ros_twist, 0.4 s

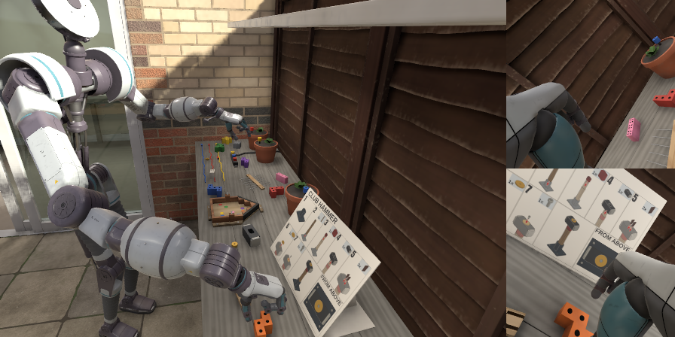R 866 -460 840, 2 2 -100, 92 40 3, 47, tips 21 12 153, 22 104 155, 9 54 93. L 562 538 1016, 38 23 -90, -92 11 -36, 42, tips 21 -15 153, 22 -100 155, 9 -55 93. Base. Camera 941 -1055 1571, -17 89 -42, 98 20 2

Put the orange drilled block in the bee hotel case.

right_twist: {linear: {x: -0.007, y: -0.002, z: -0.076}, angular: {x: -0.02, y: 0.00, z: -0.01}}
right_gripper: {position: 0.041}
right_thumb: {thumb_x: 0.000, thumb_y: 0.004, thumb_z: 0.000}
right_index: {index_x: 0.000, index_y: -0.010, index_z: 0.000}
right_middle: {middle_x: 0.000, middle_y: -0.001, middle_z: 0.001}
left_twist: {linear: {x: 0.000, y: 0.000, z: 0.000}, angular: {x: 0.00, y: 0.00, z: 0.00}}
left_gripper: {position: 0.042}
left_thumb: {thumb_x: 0.000, thumb_y: 0.000, thumb_z: 0.000}
left_index: {index_x: 0.000, index_y: 0.000, index_z: 0.000}
left_middle: {middle_x: 0.000, middle_y: 0.000, middle_z: 0.000}
cmd_vel: {linear: {x: 0.000, y: 0.000}, angular: {z: 0.000}}
